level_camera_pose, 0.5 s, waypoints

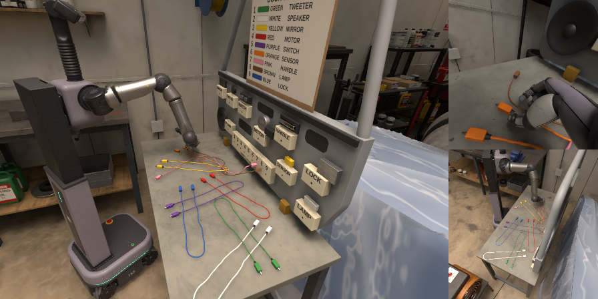R -192 638 1206, -49 77 40, 64 1 77, 16, tips 13 19 104, 13 60 105, 5 36 62, -9 33 55. Base. Camera 673, 1 48 88, 100 -3 0
R452660551451577540564501577016t500500500i500500500m500500500r500500500 B500500500

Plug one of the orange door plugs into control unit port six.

R449664554451577541566502575016t500501500
